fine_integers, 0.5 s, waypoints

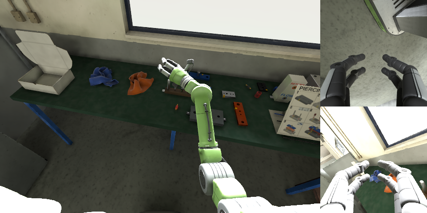R 738 -21 1223, 82 58 2, 50 -69 -53, 19, tips 18 -18 147, 18 17 147, -18 17 147, -18 -17 146. L -22 365 574, -31 -1 -95, -60 -78 20, 39, tips 18 28 147, 18 -28 146, -18 -28 146, -18 28 147. Base. Head 0 50. Camera 109 1 1649, 64 0 -77, 0 -100 0
73827,-2122,122295,-17705,-541,-15096,1860,1843,-1766,14671,1842,1694,14658,-1842,1696,14659,-1842,-1748,14646,-2239,36513,57409,28261,-10014,-4454,3936,1842,2784,14685,1842,-2752,14631,-1842,-2752,14631,-1842,2806,14659,0,0,0,17,8722

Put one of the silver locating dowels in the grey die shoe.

71671,649,111551,-22243,-5030,-13494,1867,1843,-1733,14712,1842,1719,14674,-1842,1720,14674,-1842,-1791,14698,-2240,36502,57414,28265,-10118,-4450,3990,1842,2797,14685,1842,-2777,14668,-1842,-2777,14668,-1842,2822,14618,1,-1,0,15,8720
